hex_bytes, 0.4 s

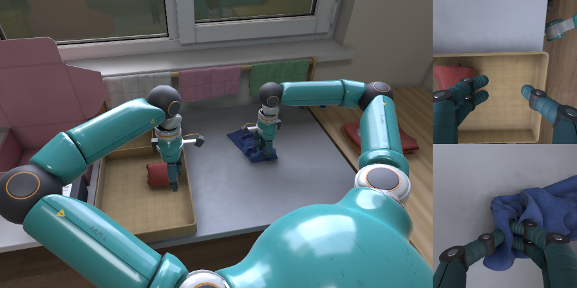R 158 695 753, 0 100 0, -25 0 97, 3, tips 0 -8 141, 12 12 144, -12 12 144. L -112 583 539, 0 100 0, 11 0 -99, 45, tips 0 31 146, 12 -30 147, -12 -30 147. Base. Camera 721, 0 65 76, 100 0 0

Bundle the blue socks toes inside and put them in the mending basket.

7FE81D800800800800FFF80080C8018007ED8048007F17F5800800800800800800A48800800800800800800800800800800800800
